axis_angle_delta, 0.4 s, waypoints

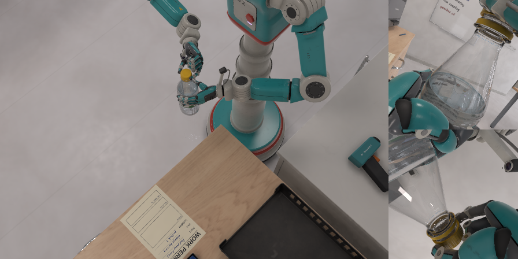R 335 22 229, 96 25 15, -26 97 0, 13, tips 9 17 82, 10 52 83, 4 29 42, -7 27 38, -14 27 34. L 331 13 140, 24 -97 -10, -97 -23 -3, 52, tips 9 -7 83, 13 -71 78, 3 -66 84, -9 -70 80, -20 -72 65. Camera 651 484 1155, -22 -32 -92, -73 68 -7

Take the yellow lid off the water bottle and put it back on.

right position: 0.0 0.0 0.0; rotation: 0.00 0.01 1.00 13.4; gripper: 0.0; thumb: 0.2 1.2 -0.3; index: 0.0 -1.4 -0.3; middle: 0.0 0.1 -0.1; ring: 0.0 0.1 -0.1; little: 0.0 0.0 0.0
left position: -0.2 0.2 -0.1; rotation: 0.02 0.04 -1.00 11.9; gripper: 3.7; thumb: 0.2 -3.7 -1.1; index: 0.1 0.5 0.1; middle: 0.1 1.8 -0.2; ring: 0.1 0.6 0.1; little: 0.1 0.2 0.2
